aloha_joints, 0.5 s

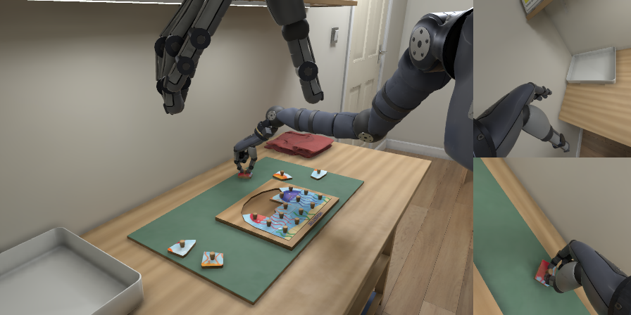R joints -3 43 35 62 54 -55 -31, 393 -700 37, 0 0 -100, 95 -32 0, 2, tips 15 33 124, 16 57 125, 6 44 72, -10 40 64, -21 39 58. L joints 106 42 -74 113 76 -97 68, 507 137 483, 0 0 -100, -100 0 0, 96, tips 15 12 123, 21 -106 124, 4 -106 125, -13 -107 122, -28 -104 102. Torso joints 753. Base. Camera 549 435 543, -10 -92 -37, -99 12 -1
[1.852, 0.732, -1.296, 1.972, 1.332, -1.697, 1.188, 1.00, 0.015, 0.012, 0.123, 0.021, -0.106, 0.124, 0.004, -0.106, 0.125, -0.013, -0.107, 0.122, -0.028, -0.104, 0.102, -0.053, 0.746, 0.619, 1.086, 0.944, -0.964, -0.548, 0.02, 0.015, 0.033, 0.124, 0.016, 0.057, 0.125, 0.006, 0.044, 0.072, -0.010, 0.040, 0.064, -0.021, 0.039, 0.058, 0.753, 0.000, 0.000, 0.000]

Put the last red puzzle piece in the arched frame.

[1.852, 0.733, -1.296, 1.972, 1.332, -1.697, 1.187, 1.00, 0.015, 0.012, 0.123, 0.021, -0.106, 0.124, 0.004, -0.106, 0.125, -0.013, -0.107, 0.122, -0.028, -0.104, 0.102, -0.194, 0.669, 0.668, 1.449, 0.790, -1.067, -0.236, 0.00, 0.016, 0.041, 0.122, 0.017, 0.051, 0.123, 0.006, 0.044, 0.068, -0.010, 0.040, 0.060, -0.021, 0.040, 0.054, 0.753, 0.000, 0.000, 0.000]
